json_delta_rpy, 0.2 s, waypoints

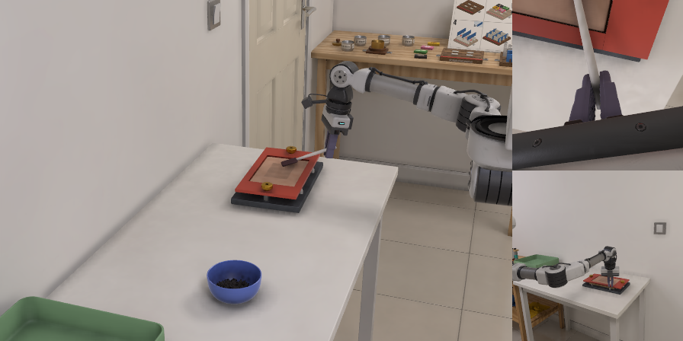R 678 -423 74, 13 7 -99, 46 -89 0, 8. Base. Camera 276 1358 825, 30 -86 -41, -95 -33 0

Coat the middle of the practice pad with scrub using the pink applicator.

{"arm": {"position": {"x": -0.8, "y": 17.6, "z": -0.6}, "rotation": {"roll": -0.8, "pitch": 1.1, "yaw": 0.0}, "grip": 0.00}, "base": {"forward": -0.1, "left": 0.0, "turn_left": 0.0}}
